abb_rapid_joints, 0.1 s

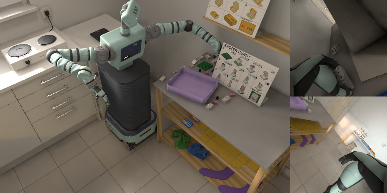R joints 105 134 -92 132 114 -58 26, 378 -419 212, 0 0 -100, 99 17 0, 81, tips 13 -10 103, 18 89 104, 3 90 105. L joints 46 86 -51 69 92 -42 34, 559 603 26, 0 0 -100, -94 -35 0, 59, tips 13 -4 104, 18 -76 106, 3 -76 105. Torso joints 178. Base. Camera 1416 -872 1298, -57 43 -70, 64 77 -5
T_ROB_R: MoveAbsJ [105.3,134.3,-92.5,132.0,114.4,-58.4,26.4], vmax, fine, tool0;
T_ROB_R: g_MoveTo 80.6;
T_ROB_R: Set_thumb [12.7,-10.5,103.3];
T_ROB_R: Set_index [17.8,89.1,104.2];
T_ROB_R: Set_middle [3.4,89.7,105.2];
T_ROB_L: MoveAbsJ [46.0,85.5,-50.8,68.7,92.4,-42.1,33.8], vmax, fine, tool0;
T_ROB_L: g_MoveTo 59.2;
T_ROB_L: Set_thumb [13.1,-4.2,104.5];
T_ROB_L: Set_index [17.7,-76.1,105.6];
T_ROB_L: Set_middle [3.1,-76.0,105.4];
Set_torso [177.6];
Set_base [0.0,0.0,0.0];

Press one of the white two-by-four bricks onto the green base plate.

T_ROB_R: MoveAbsJ [105.3,134.5,-92.4,132.0,114.4,-58.4,26.3], vmax, fine, tool0;
T_ROB_R: Set_thumb [12.6,-10.3,103.3];
T_ROB_R: Set_index [17.8,89.0,104.3];
T_ROB_R: Set_middle [3.4,89.6,105.3];
T_ROB_L: MoveAbsJ [42.5,90.8,-49.0,74.6,97.8,-40.4,27.8], vmax, fine, tool0;
T_ROB_L: g_MoveTo 44.4;
T_ROB_L: Set_thumb [13.7,-15.0,104.4];
T_ROB_L: Set_index [17.6,-69.2,106.3];
T_ROB_L: Set_middle [3.2,-70.3,105.3];
Set_base [0.0,-0.1,0.0];
